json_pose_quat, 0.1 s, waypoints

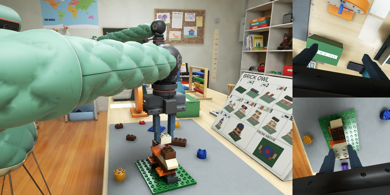R 628 -397 128, 0 0 -100, 100 8 0, 30. L 824 251 295, 0 0 -100, 0 100 0, 110. Camera 446 -894 358, 25 94 -22, 97 -26 -1
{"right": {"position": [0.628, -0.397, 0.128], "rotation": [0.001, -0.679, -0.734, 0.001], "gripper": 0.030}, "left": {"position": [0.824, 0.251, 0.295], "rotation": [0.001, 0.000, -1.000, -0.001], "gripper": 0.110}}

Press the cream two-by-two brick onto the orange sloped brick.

{"right": {"position": [0.628, -0.397, 0.129], "gripper": 0.000}, "left": {"position": [0.823, 0.251, 0.295], "rotation": [0.000, 0.000, -1.000, 0.000]}}
